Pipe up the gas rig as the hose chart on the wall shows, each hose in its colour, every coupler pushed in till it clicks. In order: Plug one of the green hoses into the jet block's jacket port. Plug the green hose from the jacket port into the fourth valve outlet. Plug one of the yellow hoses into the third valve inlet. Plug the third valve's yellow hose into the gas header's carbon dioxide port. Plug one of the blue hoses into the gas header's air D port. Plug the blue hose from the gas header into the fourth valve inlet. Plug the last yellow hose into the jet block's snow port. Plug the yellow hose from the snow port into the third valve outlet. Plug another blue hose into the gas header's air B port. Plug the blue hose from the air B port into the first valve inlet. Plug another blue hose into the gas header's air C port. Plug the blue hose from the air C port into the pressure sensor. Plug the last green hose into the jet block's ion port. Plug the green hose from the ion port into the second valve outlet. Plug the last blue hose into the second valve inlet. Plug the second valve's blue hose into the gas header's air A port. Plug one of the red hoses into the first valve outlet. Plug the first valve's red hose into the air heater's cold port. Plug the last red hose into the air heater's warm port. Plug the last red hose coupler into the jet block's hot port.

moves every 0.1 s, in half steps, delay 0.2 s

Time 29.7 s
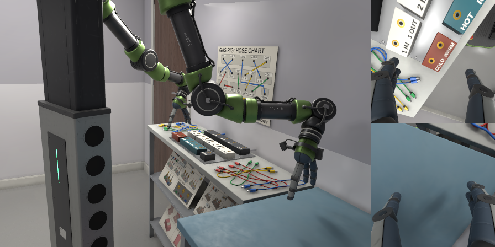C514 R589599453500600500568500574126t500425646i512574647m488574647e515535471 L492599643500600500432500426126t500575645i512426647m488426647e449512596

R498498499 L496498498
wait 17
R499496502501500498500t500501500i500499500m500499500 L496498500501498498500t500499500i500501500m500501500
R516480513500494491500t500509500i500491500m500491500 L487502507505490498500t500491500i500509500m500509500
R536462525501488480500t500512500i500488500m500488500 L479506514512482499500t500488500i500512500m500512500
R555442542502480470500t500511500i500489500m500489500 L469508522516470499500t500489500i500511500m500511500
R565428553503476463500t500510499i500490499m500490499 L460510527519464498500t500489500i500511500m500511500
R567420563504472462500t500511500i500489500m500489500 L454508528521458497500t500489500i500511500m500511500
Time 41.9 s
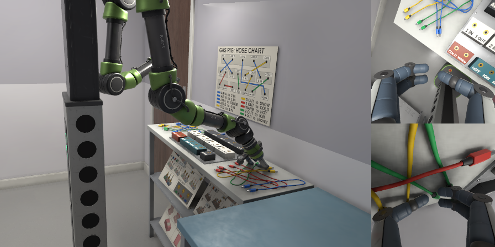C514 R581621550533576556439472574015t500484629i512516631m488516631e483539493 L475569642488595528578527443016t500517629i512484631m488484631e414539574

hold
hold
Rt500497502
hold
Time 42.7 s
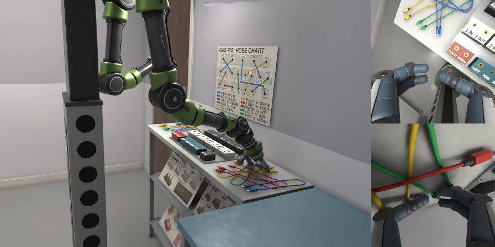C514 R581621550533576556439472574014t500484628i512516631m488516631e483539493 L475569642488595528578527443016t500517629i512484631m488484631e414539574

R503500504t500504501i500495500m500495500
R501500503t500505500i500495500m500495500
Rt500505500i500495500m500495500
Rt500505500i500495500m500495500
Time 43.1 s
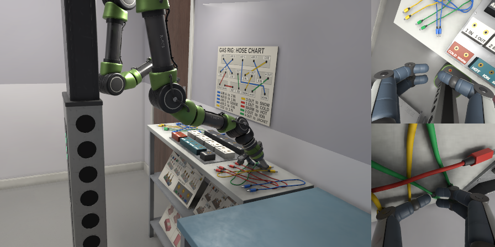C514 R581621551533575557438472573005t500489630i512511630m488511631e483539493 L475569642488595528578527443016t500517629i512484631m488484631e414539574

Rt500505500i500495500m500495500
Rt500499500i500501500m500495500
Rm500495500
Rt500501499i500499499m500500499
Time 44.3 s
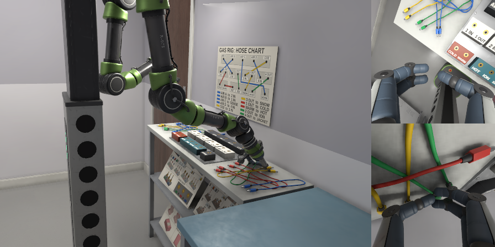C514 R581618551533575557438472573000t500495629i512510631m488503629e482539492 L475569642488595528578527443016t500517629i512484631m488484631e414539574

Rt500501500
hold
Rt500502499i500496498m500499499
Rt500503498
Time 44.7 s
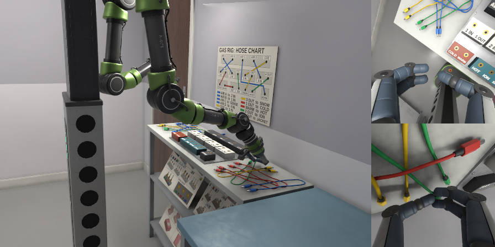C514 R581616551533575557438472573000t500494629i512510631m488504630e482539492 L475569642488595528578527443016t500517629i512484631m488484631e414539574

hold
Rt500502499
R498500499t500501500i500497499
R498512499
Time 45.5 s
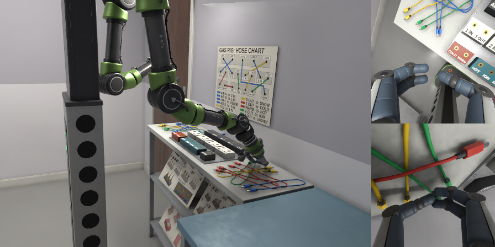C514 R581618551533575557438472573000t500494629i512510631m488504630e482539492 L475569642488595528578527443016t500517629i512484631m488484631e414539574

hold
hold
hold
hold
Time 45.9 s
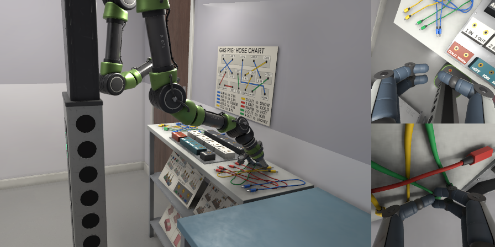C514 R581620551533575557438472573000t500494629i512510631m488504630e483539493 L475569642488595528578527443016t500517629i512484631m488484631e414539574

Rt500499499i500499499m500503500
Rt500493500i500503499m500508501
Rt500490501i500506500m500512501
Rt500490501i500507500
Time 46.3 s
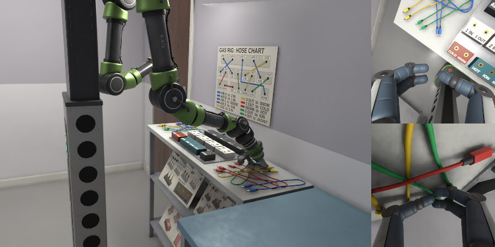C514 R581620551533575557438472573000t500493629i512510631m488505630e483539493 L475569642488595528578527443016t500517629i512484631m488484631e414539574

Rt500494500
Ri500502500
Rt500497500
Rt500498501
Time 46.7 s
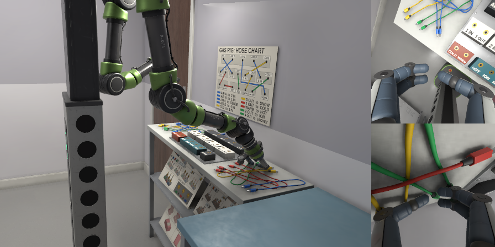C514 R581621551533575557438472573015t500484629i512516631m488516631e483539493 L475569642488595528578527443016t500517629i512484631m488484631e414539574

Rt500498501
R500500500
R504500506
R508500511
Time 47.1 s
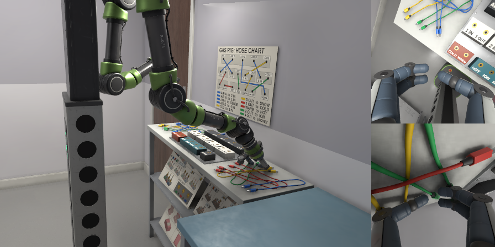C514 R581621551533575557438472573016t500483629i512516631m488516631e483539493 L475569642488595528578527443016t500517629i512484631m488484631e414539574

R507500513
Rt500498502
hold
hold
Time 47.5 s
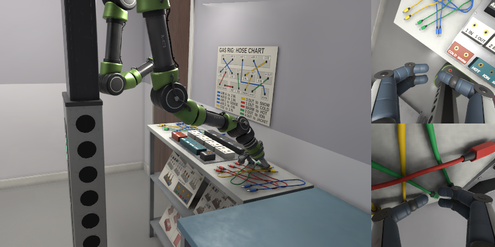C514 R582621553533575557438472573016t500483629i512516631m488516631e485538494 L475569642488595528578527443016t500517629i512484631m488484631e414539574

hold
hold
hold
hold
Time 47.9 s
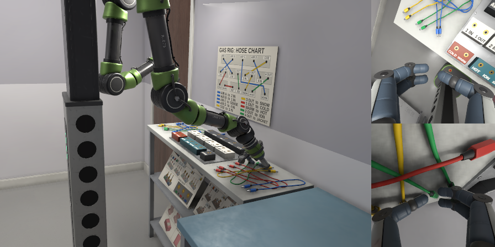C514 R582620553533575557438472573016t500483629i512516631m488516631e485538494 L475569642488595528578527443016t500517629i512484631m488484631e414539574

hold
hold
hold
hold
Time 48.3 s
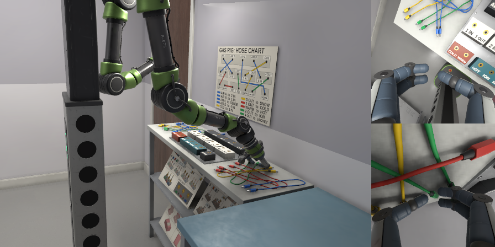C514 R582620553533575557438472573016t500483629i512516631m488516631e485538494 L475569642488595528578527443016t500517629i512484631m488484631e415539574

R502500505
R504500509
R506500510
hold
Rt500499501
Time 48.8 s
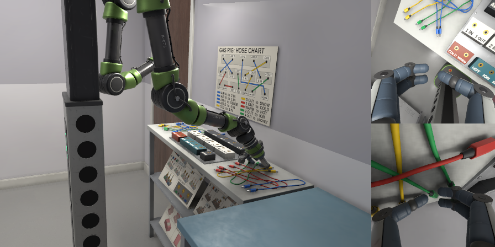C514 R583620553533575557438472573016t500483630i512516631m488516631e485538494 L475569642488595528578527443016t500517629i512484631m488484631e414539574

hold
R498500499
hold
Rt500505500i500495500m500495500
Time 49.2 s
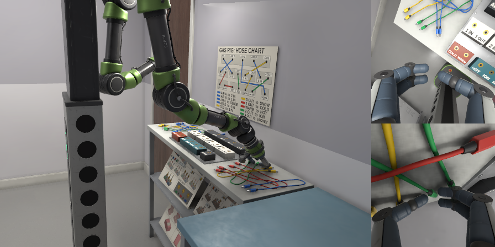C514 R583620554533575557438472573016t500483630i512516631m488516631e486538495 L475569642488595528578527443016t500517629i512484631m488484631e414539574

R498504499
Rt500505500i500495500m500495500
R498504499t500505500i500495500m500495500
Rt500501500i500501500m500495500
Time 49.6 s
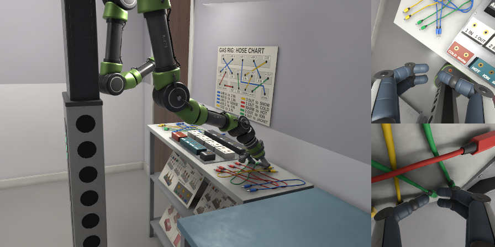C514 R583621554533575557438472573010t500486630i512513631m488513631e486538495 L475569642488595528578527443016t500517629i512484631m488484631e414539574

Rm500495500
Rt500502499i500499499m500500499
Rt500504498i500497499m500499499
Rt500506497i500495499m500499498
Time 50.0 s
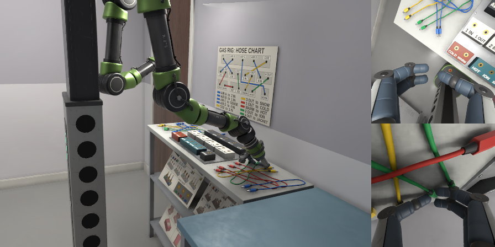C514 R583621554533575557438471573005t500488630i512513631m488508631e487538495 L475569642488595528578527443016t500517629i512484631m488484631e414539574

hold
Rm500498499
hold
R498500499
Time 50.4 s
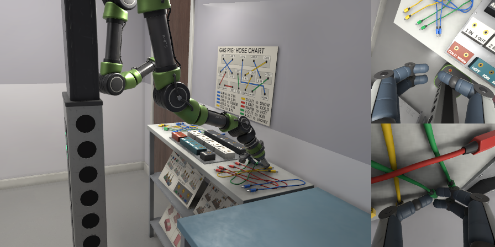C514 R583621554533575557438471573002t500491629i512513631m488506629e487538495 L475569642488595528578527443016t500517629i512484631m488484631e414539574

R496492498i500494498
R496482498
R498470499t500503499i500493497
R498468499t500501500i500494497
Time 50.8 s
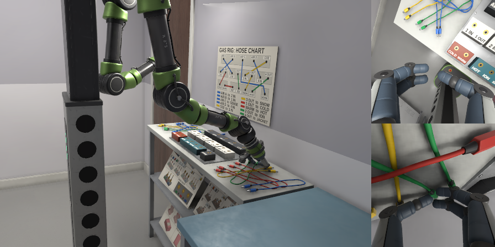C514 R583620554533575557438471573001t500491629i512513632m488505629e486538495 L475569642488595528578527443016t500517629i512484631m488484631e414539574

Rt500500501i500495497m500501501
R498488499
hold
Rt500502499
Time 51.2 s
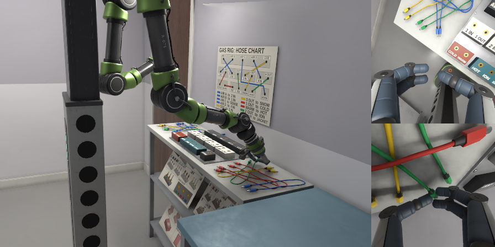C514 R583616554533575557438472573001t500490629i512512632m488505629e484538494 L475569642488595528578527443016t500517629i512484631m488484631e414539574

hold
hold
Rt500503498i500498499
Ri500499501m500499500
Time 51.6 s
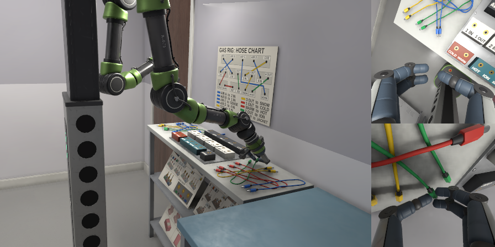C514 R583616554533575557438472573001t500490630i512511630m488506630e484538494 L475569642488595528578527443016t500517629i512484631m488484631e414539574

Rt500502499i500499501
R499498497503498495500t500500499i500500501m500501500
R497498496506492488500t500496500i500504500m500505500
R496498495505490485500t500491502i500507501m500509501
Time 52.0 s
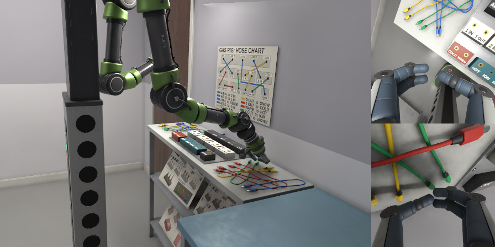C514 R583616554533575557438472573000t500493628i512508630m488505630e484538494 L475569642488595528578527443016t500517629i512484631m488484631e414539574

Rt500491502i500507501m500509501
Ri500505500
R498498499502500496500
hold
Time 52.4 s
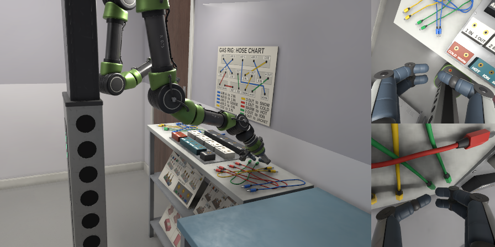C514 R583616554535572560433474570009t500486629i512513631m488512630e482539492 L475569642488595528578527443016t500517629i512484631m488484631e414539574

Rm500501500
hold
R498498499
hold
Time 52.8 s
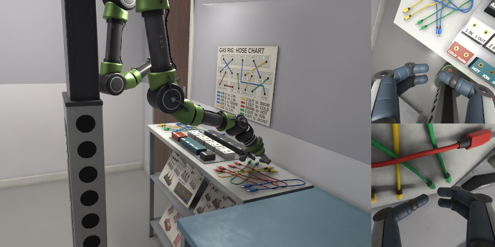C514 R583616554536571561433475569015t500483630i512516630m488516631e482539492 L475569642488595528578527443016t500517629i512484631m488484631e414539574

hold
R502510501502502505500
R504520502504502509500
R504526502504502509500
R502524501
R498518499
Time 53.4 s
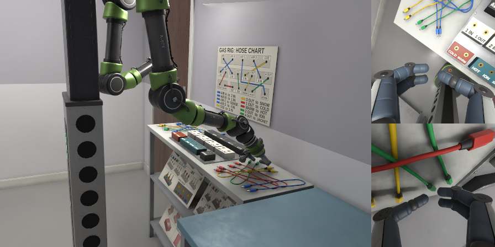C514 R583618554535571562434472570015t500483630i512516630m488516631e483539493 L475569642488595528578527443016t500517629i512484631m488484631e414539574

R498508499
Rt500499500
hold
hold
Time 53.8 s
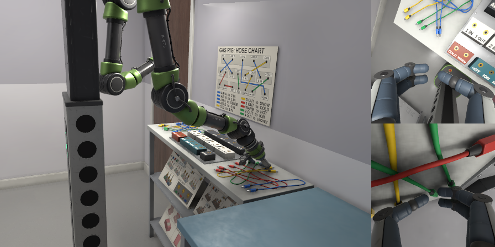C514 R583620554534571562435470570015t500484630i512516630m488516631e485538494 L475569642488595528578527443016t500517629i512484631m488484631e414539574

hold
R498502499t500502500i500498500m500497500
Rt500505500i500495500m500495500
R498504499m500495500
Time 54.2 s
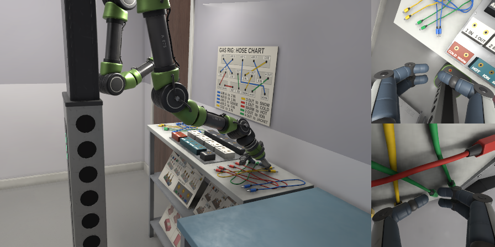C514 R583620554534571562435471570015t500483629i512516630m488516631e485538494 L475569642488595528578527443016t500517629i512484631m488484631e414539574

R498504499502500501500t500505500i500496500m500495499
Rt500505500i500496500m500495499
R498504499t500499500i500501500m500495500
Rm500495500
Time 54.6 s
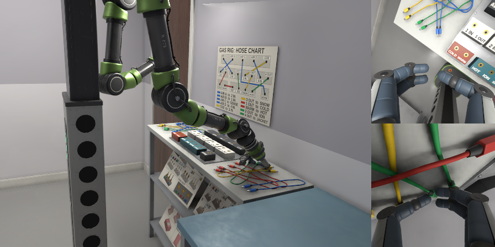C514 R583620555534571562435470570006t500488629i512512631m488510630e485538494 L475569642488595528578527443016t500517629i512484631m488484631e414539574

Rt500501500i500499500m500498501
Rt500503499i500497499m500500499
Rt500505498i500496499m500500499
Rt500505497i500495498m500499498
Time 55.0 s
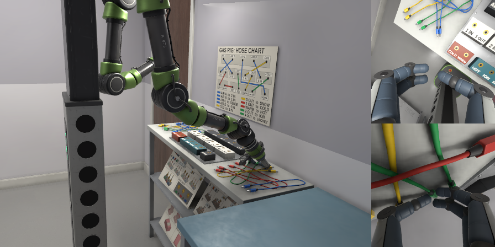C514 R584621555534571562435470570003t500489629i512513631m488506631e486538494 L475569642488595528578527443016t500517629i512484631m488484631e415539574

hold
R498496499t500503499
R498486499
R498476499
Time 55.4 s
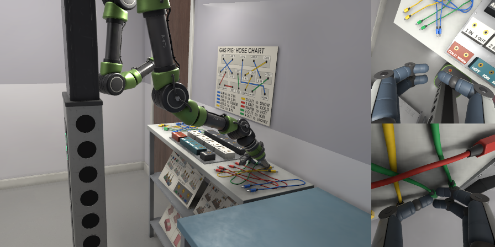C514 R584621555533571562435470570001t500491628i512513631m488505629e486538494 L475569642488595528578527443016t500517629i512484631m488484631e415539574

R498468499t500501500m500501501
R498474499t500500501i500496498m500502501
hold
R498492499t500501500
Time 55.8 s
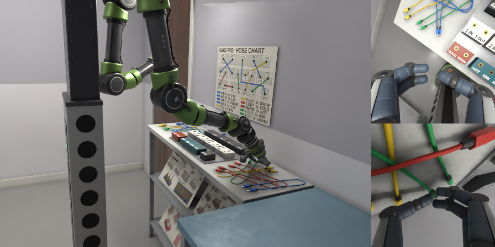C514 R584617555534571562435470570001t500491629i512513631m488506629e484539493 L475569642488595528578527443016t500517629i512484631m488484631e414539574

hold
hold
hold
hold
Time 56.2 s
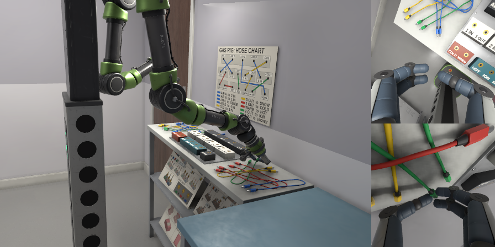C514 R583616555534571562435470570003t500490630i512513631m488507630e483539493 L475569642488595528578527443016t500517629i512484631m488484631e414539574

R495476497504504500500t500504497i500495497m500498499
R490452497511506501500t500508495i500492496m500495498
R486424497520510506500t500510493i500490494m500494496
R481406497526512506500m500495497
R479394498531516509500t500507496i500488493m500496498
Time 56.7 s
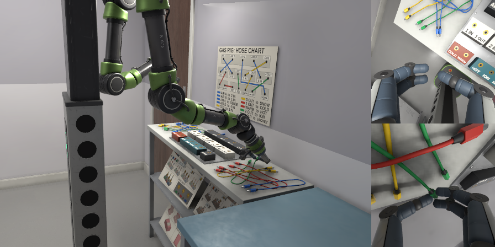C514 R583612554535569564436467570000t500492628i512513631m488505629e480539491 L475569642488595528578527443016t500517629i512484631m488484631e414539574

R478388500536518509500t500508495i500487492
R477386502541520512500t500510494i500485491m500495498
R478388504542520515500t500512492i500483490m500494496
R478388504543522517500t500514490i500481488m500493495
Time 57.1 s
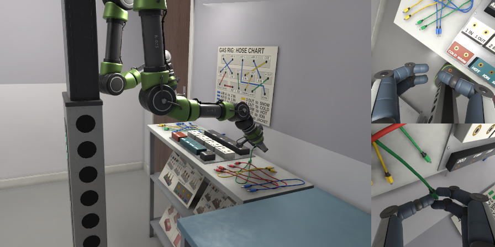C514 R580595554538559571445452568000t500493627i512513631m488502627e472540487 L475569642488595528578527443016t500517629i512484631m488484631e414539574

R477388506543522517500t500515489i500480487m500492495
R477388506545524518500t500517487i500478485m500491494
R475390505545524521500
R475388505546526524500t500517487i500477484m500491493
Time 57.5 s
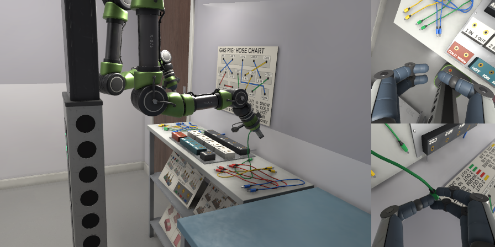C514 R577578555542546578457434562000t500494627i512513631m488500627e468540485 L475569642488595528578527443016t500517629i512484631m488484631e414539574

R475388505545526525500
R476388508545526525500
R476388508545526527500
R476390508544526529500
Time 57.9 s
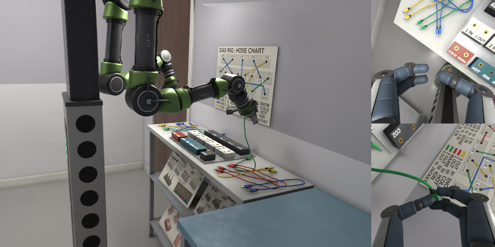C514 R573560556549532581475416548000t500494627i512513631m488499626e464540483 L475569642488595528578527443016t500517629i512484631m488484631e414539574

R476388508543526531500t500515490i500478485m500493495
R475388510539524529500t500517488i500476483m500492494
R475390510532520525500t500515490i500478485m500493495
R478406507526514520500
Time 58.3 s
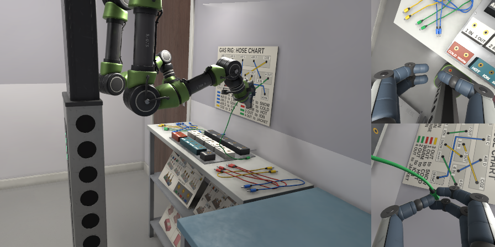C514 R569539558559519578498403525000t500494627i512513631m488499626e464539482 L475569642488595528578527443016t500517629i512484631m488484631e415539574

R482424504518510514500
R490452502512506508500t500513492i500479486m500494496
R493476501t500509495i500481488m500497498
Rt500506498i500484490m500499500
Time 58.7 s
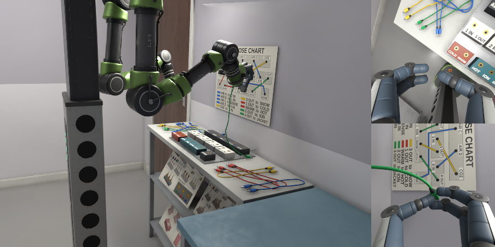C514 R566524559564515575511401511000t500494627i512513632m488499627e466540483 L475569642488595528578527443016t500517629i512484631m488484631e415539574

Rt500505498m500500499
Ri500485490
hold
hold
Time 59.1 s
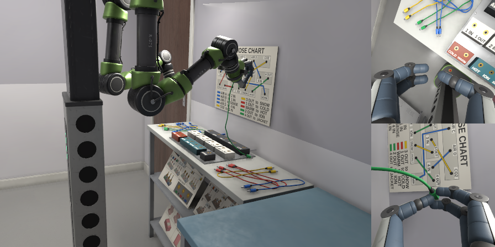C514 R566522559564515575512401509000t500493628i512513632m488501628e467540484 L475569642488595528578527443016t500517629i512484631m488484631e414539574

hold
hold
hold
hold
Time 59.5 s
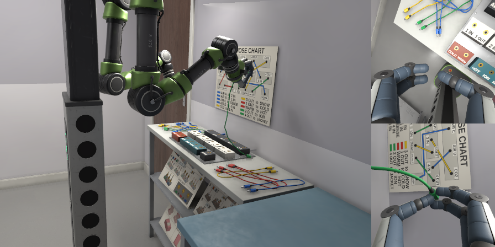C514 R566522559564515575512401509000t500493628i512513632m488501627e467540483 L475569642488595528578527443016t500517629i512484631m488484631e414539574

hold
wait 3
Rt500505499i500484489
hold
hold
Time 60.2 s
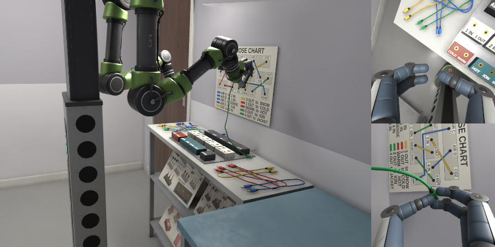C514 R566522559564515575512401509000t500493628i512513632m488501627e467540483 L475569642488595528578527443016t500517629i512484631m488484631e414539574

hold
hold
hold
hold
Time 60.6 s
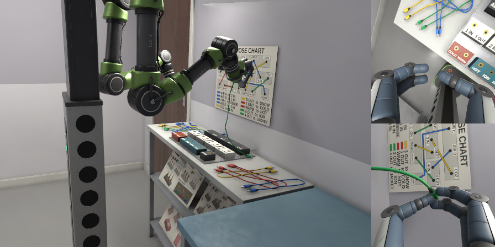C514 R566522559564515575512401509000t500493629i512513632m488501627e467540483 L475569642488595528578527443016t500517629i512484631m488484631e414539574

hold
hold
hold
hold
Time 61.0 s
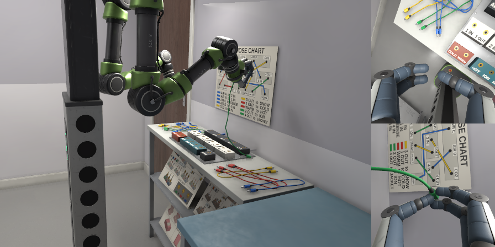C514 R566522559564515575512401509000t500493629i512513632m488501627e467540483 L475569642488595528578527443016t500517629i512484631m488484631e414539574

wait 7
Ri500484488
hold
hold
hold
hold
hold
hold
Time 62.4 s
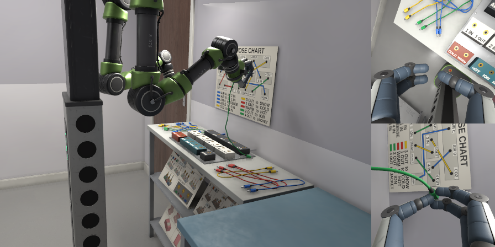C514 R566522559564515575512401509000t500493629i512513632m488501627e467540483 L475569642488595528578527443016t500517629i512484631m488484631e414539574

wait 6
R499488484
R500476469
R500464446
R501458431502498501500
R502458420504494500500
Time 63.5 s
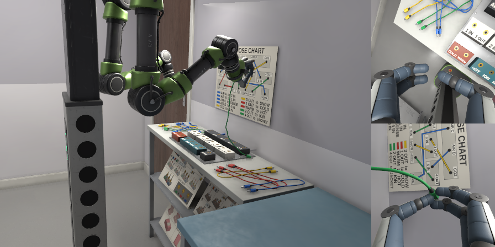C514 R566520557564515575512401509000t500493629i512513632m488501627e467540484 L475569642488595528578527443016t500517629i512484631m488484631e415539574

R505462415508488502500
R507468412508488502500t500507497i500482486m500496498
R508472410506488501500t500506497i500483486m500497498
R506476409504492500500t500509496i500481485m500496497
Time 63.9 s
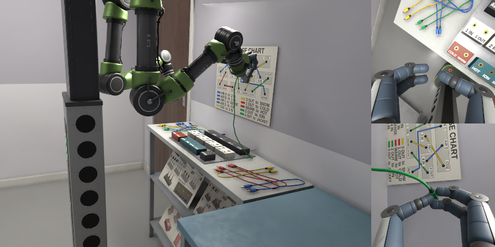C514 R567515546562514577512401508000t500493629i512513632m488501627e467540485 L475569642488595528578527443016t500517629i512484631m488484631e415539574

R505482411t500511494i500480484m500494496
R503486423t500513492i500479482m500493494
R501492440t500515490i500477480m500491493
R501494462t500517488i500476479m500490492
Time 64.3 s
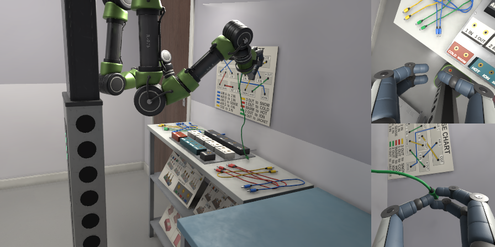C514 R568511530557512581513401505000t500493629i512513631m488500627e471540486 L475569642488595528578527443016t500517629i512484631m488484631e415539574

Rt500513492i500478481m500493494
Rt500509496i500480484m500496497
Rt500505499i500482486m500499499
Rt500504499i500484487m500500499
